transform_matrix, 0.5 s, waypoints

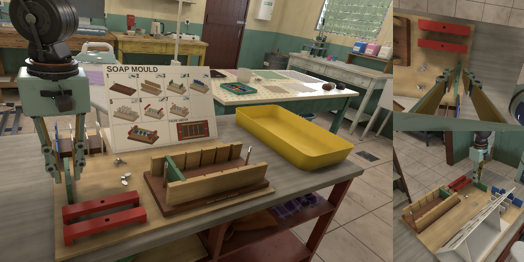R 550 -233 96, 0 0 -100, -100 -1 0, 28. Camera 562 -785 484, 46 77 -45, 88 -46 13
matrix: 0.011 -1.000 -0.002 0.550 -1.000 -0.011 0.002 -0.233 -0.002 0.002 -1.000 0.096; gripper: 0.028

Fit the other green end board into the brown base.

matrix: 0.011 -1.000 0.000 0.550 -1.000 -0.011 0.001 -0.233 -0.001 0.000 -1.000 0.078
